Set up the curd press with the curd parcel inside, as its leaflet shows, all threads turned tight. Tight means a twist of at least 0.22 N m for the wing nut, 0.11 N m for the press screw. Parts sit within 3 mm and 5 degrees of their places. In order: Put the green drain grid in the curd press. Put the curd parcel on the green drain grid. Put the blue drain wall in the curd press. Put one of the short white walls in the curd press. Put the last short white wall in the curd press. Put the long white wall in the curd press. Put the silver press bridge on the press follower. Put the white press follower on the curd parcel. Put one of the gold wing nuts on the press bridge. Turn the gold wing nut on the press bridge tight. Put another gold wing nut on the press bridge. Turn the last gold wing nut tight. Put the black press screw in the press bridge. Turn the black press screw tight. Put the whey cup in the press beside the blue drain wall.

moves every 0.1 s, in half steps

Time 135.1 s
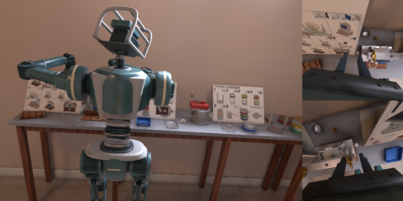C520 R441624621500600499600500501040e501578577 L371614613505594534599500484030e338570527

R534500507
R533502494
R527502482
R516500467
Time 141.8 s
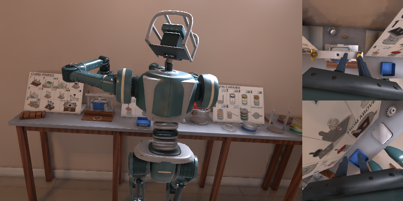C520 R515624614501600500581500442029e580582583 L430613614505594534599500485030e395570528

B500472501
B500475500
B500478500
B500481500
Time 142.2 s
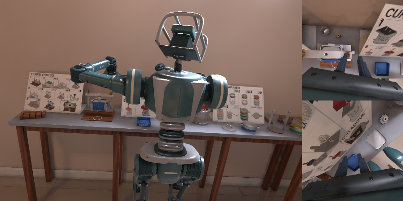C520 R525624614501600500581500442029e591582584 L441614614505594534599500485030e407570528

B500485500
B501489500
B501493500
B500497500
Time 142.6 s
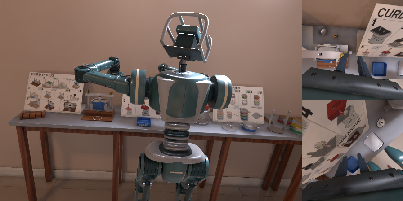C520 R530624614501600500581500442029e596582584 L445614615505594534599500485030e412570529

hold
hold
hold
hold
R500482500500492500500
